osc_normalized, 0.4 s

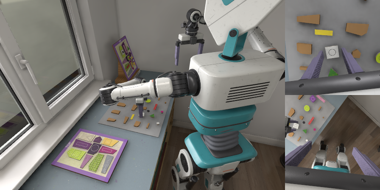R 370 40 1151, 0 0 -100, 0 -100 0, 128. L 376 342 794, 0 0 -100, 96 -27 0, 56. Base. Camera -491 485 1590, 80 -14 -59, -21 -98 -4

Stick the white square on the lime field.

[0.000, 0.000, 0.000, 0.000, 0.000, 0.000, -1.00, 0.002, -0.002, -0.034, 0.000, 0.000, 0.000, 0.45, 0.000, 0.000, 0.000]
